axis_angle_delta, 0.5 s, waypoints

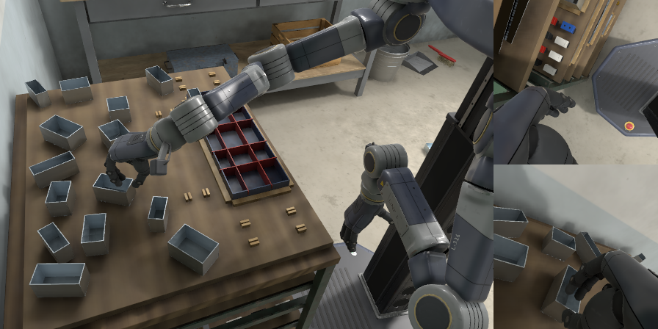R 703 -22 962, 16 -7 -99, 92 -36 17, 18, tips 15 30 124, 24 63 125, 6 63 125, -10 40 66, -22 39 59. L 140 89 820, -60 23 -76, -75 15 64, 96, tips 15 12 123, 21 -106 124, 4 -106 125, -13 -107 122, -28 -104 102. Base. Camera 599 569 1576, -18 -69 -70, -98 19 6

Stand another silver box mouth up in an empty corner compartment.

right position: -0.2 -0.3 -1.6; rotation: -0.61 0.48 0.62 0.3; gripper: 0.7; thumb: 0.0 0.5 0.0; index: 0.0 -0.8 0.0; middle: 0.0 -0.7 0.0; ring: 0.0 0.0 0.0; little: 0.0 0.0 0.0
left position: 0.0 0.0 0.0; rotation: -0.10 0.15 0.98 0.5
base: 0.0 -0.1 0.0
